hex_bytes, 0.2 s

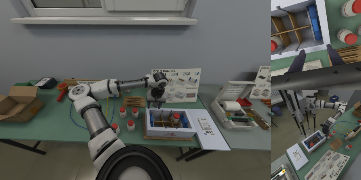R 123 499 354, 1 100 1, -100 1 4, 58. Base. Camera 661, 0 70 72, 100 0 0

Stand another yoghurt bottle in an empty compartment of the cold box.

7A0A2480680C81981B78D800800800
